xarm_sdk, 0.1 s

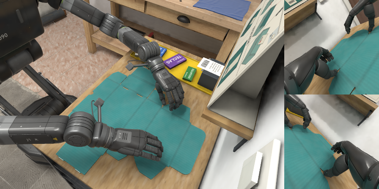R 759 -83 35, 38 20 -90, 80 42 43, 80, tips 14 -1 124, 21 94 125, 4 94 125, -12 95 122, -28 96 107. L 743 125 27, 41 -22 -88, -78 41 -47, 38, tips 15 -21 125, 21 -74 125, 4 -74 125, -12 -75 122, -27 -77 109. Base. Camera 846 -317 611, -28 57 -77, 86 51 7
right.set_servo_cartesian([759.0, -82.5, 35.2, 154.4, 0.0, 118.1])
right.set_gripper_position(706)
right.move_thumb(13.6, -0.6, 124.3)
right.move_index(21.0, 94.2, 125.0)
right.move_middle(4.1, 94.0, 125.3)
right.move_ring(-12.4, 94.9, 121.6)
right.move_little(-28.2, 95.9, 106.5)
left.set_servo_cartesian([743.0, 125.0, 27.2, -152.2, -0.1, -117.9])
left.set_gripper_position(338)
left.move_thumb(14.5, -21.1, 124.5)
left.move_index(21.0, -74.3, 125.4)
left.move_middle(4.1, -74.3, 125.1)
left.move_ring(-12.4, -75.2, 121.7)
left.move_little(-27.3, -77.2, 109.2)
base.move(0.0, 0.0, 0.0)

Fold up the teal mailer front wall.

right.set_servo_cartesian([725.4, -92.4, 34.1, 154.4, -0.2, 118.1])
right.set_gripper_position(736)
right.move_thumb(15.6, -3.6, 124.3)
right.move_index(20.9, 94.3, 125.0)
right.move_middle(4.1, 94.2, 125.3)
right.move_ring(-12.5, 94.4, 121.6)
right.move_little(-28.1, 96.2, 107.2)
left.set_servo_cartesian([710.5, 115.6, 26.0, -152.3, -0.2, -118.0])
left.set_gripper_position(363)
left.move_thumb(15.2, -18.7, 124.3)
left.move_index(20.9, -73.9, 125.6)
left.move_middle(4.1, -74.5, 125.2)
left.move_ring(-12.5, -75.1, 121.6)
left.move_little(-27.3, -77.0, 109.2)
base.move(0.0, 0.1, 0.0)
